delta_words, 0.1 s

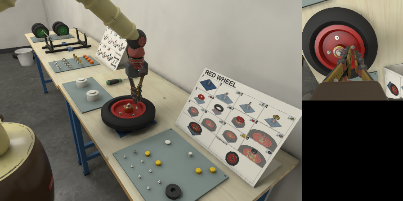R -56 505 861, -1 100 0, 92 1 40, 7. Base. Camera 612, 1 52 86, 100 -3 0

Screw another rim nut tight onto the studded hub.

R left 1 down 22 away 6 ccw 1 close 7 B500500500
